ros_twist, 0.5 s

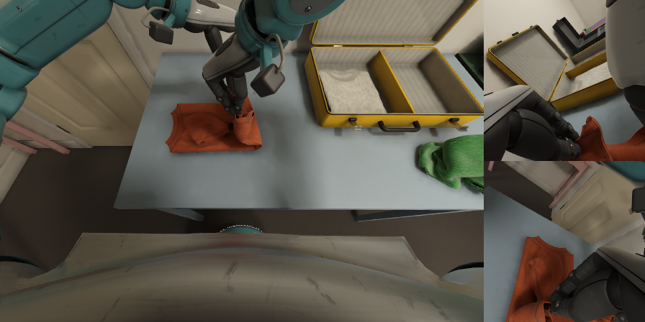R 425 16 156, 0 -17 -99, 46 87 -15, 0, tips 15 42 125, 22 51 126, 4 45 124. L 552 21 157, 1 -25 -97, -50 84 -22, 0, tips 15 -37 126, 22 -51 126, 4 -53 127. Base. Head 1 66. Camera 195 0 409, 41 0 -91, 1 -100 0

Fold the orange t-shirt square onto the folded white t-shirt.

right_twist: {linear: {x: 0.015, y: 0.093, z: -0.062}, angular: {x: -0.13, y: -0.01, z: 0.00}}
right_gripper: {position: 0.000}
right_thumb: {thumb_x: 0.000, thumb_y: 0.000, thumb_z: 0.000}
right_index: {index_x: 0.000, index_y: 0.000, index_z: 0.000}
right_middle: {middle_x: 0.000, middle_y: 0.000, middle_z: 0.000}
left_twist: {linear: {x: 0.001, y: 0.096, z: -0.062}, angular: {x: -0.22, y: -0.08, z: -0.21}}
left_gripper: {position: 0.000}
left_thumb: {thumb_x: 0.000, thumb_y: 0.000, thumb_z: 0.000}
left_index: {index_x: 0.000, index_y: 0.000, index_z: 0.000}
left_middle: {middle_x: 0.000, middle_y: 0.000, middle_z: 0.000}
cmd_vel: {linear: {x: 0.000, y: 0.000}, angular: {z: 0.000}}
head: {pan: 0.00, tilt: 0.00}
